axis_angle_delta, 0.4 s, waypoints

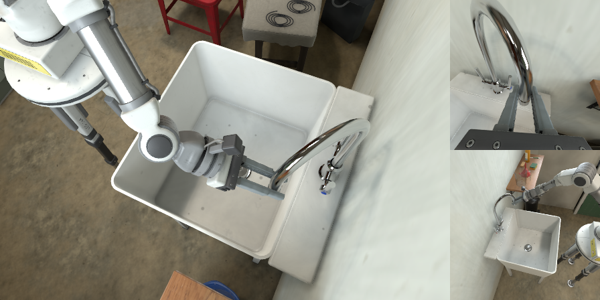R 719 -154 1090, 82 16 -54, 19 -98 0, 23. Camera 731 -314 1657, -22 31 -93, 90 43 -8

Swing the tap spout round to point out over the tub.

position: -2.1 1.8 -0.1; rotation: -0.38 0.91 0.18 1.4; gripper: 1.3
